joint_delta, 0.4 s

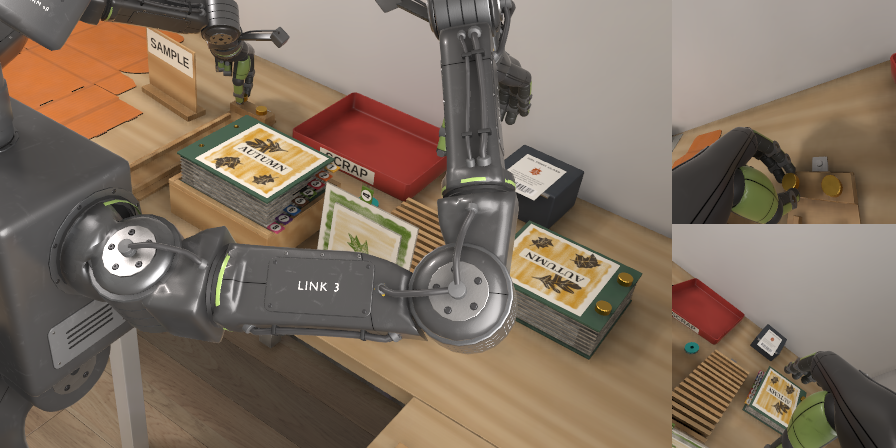R joints 117 69 -75 102 88 -96 33, 448 -355 1105, 0 1 -100, 100 -1 0, 96, tips 15 -12 123, 21 106 124, 4 106 125, -13 107 122, -28 104 102. L joints 100 21 -122 58 76 -58 76, 690 230 824, 0 0 -100, -87 -49 0, 14, tips 16 -32 124, 24 -61 126, 6 -59 125, -10 -43 56, -22 -42 51. Torso joints 301. Base. Camera -381 -715 1632, 66 43 -62, 59 -80 7

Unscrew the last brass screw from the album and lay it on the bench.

Rt500500500 L492499500496496505503486t501491498i499507498m500502499r500501501l500500500 B500500500
